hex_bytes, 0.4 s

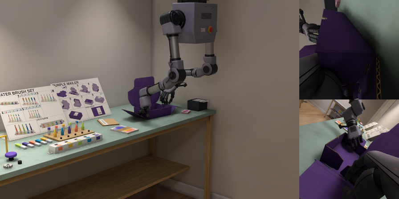R 147 624 3027, -11 99 -10, -71 -15 -68, 19, tips 17 39 120, 23 70 124, 5 76 124, -14 82 121, -36 83 110. L -71 668 2832, -61 59 53, -63 5 -77, 0, tips 14 -36 110, 21 -48 110, 5 -46 62, -12 -43 55, -28 -40 51. Base. Camera 693, 0 19 98, 100 0 0

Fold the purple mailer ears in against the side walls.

814A1872F6028546AF8667F673483D8018478088008168167FC7C880180C7C07FF800800800800800800FFF800800800800800800800800800800800800800800800800800800
